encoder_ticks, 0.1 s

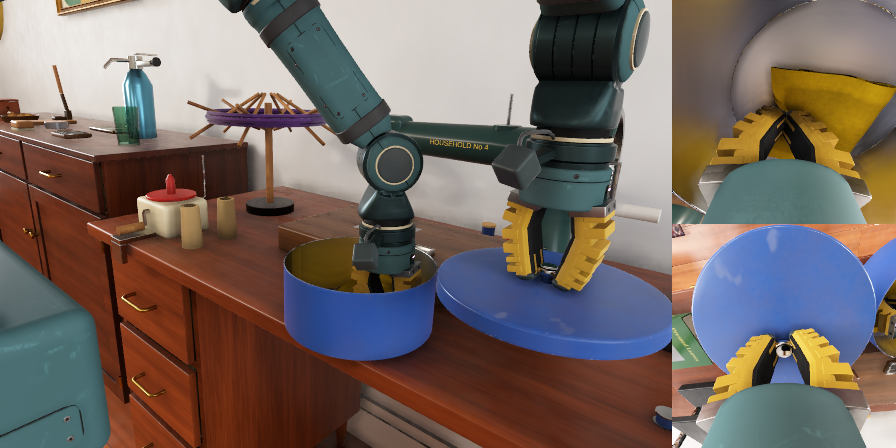R joints 11 34 -10 106 -23 37 -1, 516 -339 142, 0 0 -100, 0 100 0, 14. L joints -33 75 -7 79 -16 36 54, 540 -145 20, 1 -4 -100, -17 98 -4, 0. Torso joints 102. Camera 90 -449 299, 72 63 -29, 66 -75 2
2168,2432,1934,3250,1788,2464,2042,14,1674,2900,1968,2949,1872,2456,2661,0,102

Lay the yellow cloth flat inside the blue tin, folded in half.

2167,2432,1934,3249,1788,2465,2042,3,1678,2903,1968,2952,1871,2452,2658,0,102
